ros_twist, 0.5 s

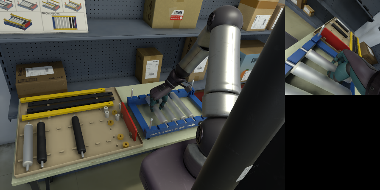R 494 -87 61, 0 0 -100, 0 100 0, 14, tips 15 27 124, 15 68 126, 6 45 63, -10 43 56, -22 42 51. Base. Camera -157 358 710, 71 -38 -59, -39 -91 13

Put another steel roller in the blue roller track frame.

twist: {linear: {x: 0.000, y: 0.000, z: 0.001}, angular: {x: 0.00, y: 0.00, z: 0.00}}
gripper: {position: 0.022}
thumb: {thumb_x: -0.005, thumb_y: -0.062, thumb_z: 0.019}
index: {index_x: -0.011, index_y: 0.066, index_z: 0.020}
middle: {middle_x: 0.000, middle_y: 0.000, middle_z: 0.000}
ring: {ring_x: 0.000, ring_y: 0.000, ring_z: 0.000}
little: {little_x: 0.000, little_y: 0.000, little_z: 0.000}
cmd_vel: {linear: {x: 0.000, y: 0.000}, angular: {z: 0.000}}
